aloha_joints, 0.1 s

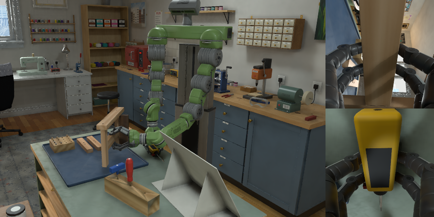R joints -32 -15 37 77 149 110 28, 411 33 21, 9 15 -98, -86 51 0, 37, tips 18 -26 147, 18 26 146, -18 26 146, -18 -27 146. L joints -6 25 -11 65 -102 63 -119, 651 -62 156, 51 -86 -3, 2 -3 100, 42, tips 18 29 144, 18 -29 144, -18 -29 144, -18 29 145. Torso joints 795. Base. Camera 1688 1002 747, -78 -56 -28, -58 81 2
[-0.097, 0.443, -0.189, 1.142, -1.783, 1.108, -2.068, 0.34, 0.018, 0.029, 0.144, 0.018, -0.029, 0.144, -0.018, -0.029, 0.144, -0.018, 0.029, 0.145, -0.566, -0.256, 0.640, 1.349, 2.599, 1.913, 0.485, 0.29, 0.018, -0.026, 0.147, 0.018, 0.026, 0.146, -0.018, 0.026, 0.146, -0.018, -0.027, 0.146, 0.795, 0.000, 0.000, 0.000]

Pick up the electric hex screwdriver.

[-0.097, 0.439, -0.187, 1.149, -1.786, 1.108, -2.054, 0.22, 0.018, -0.018, 0.118, 0.021, 0.031, 0.099, -0.015, 0.032, 0.098, -0.015, -0.032, 0.100, -0.567, -0.258, 0.641, 1.351, 2.598, 1.913, 0.487, 0.15, 0.018, 0.021, 0.116, 0.018, -0.033, 0.099, -0.018, -0.032, 0.100, -0.018, 0.033, 0.099, 0.796, 0.000, 0.000, 0.000]
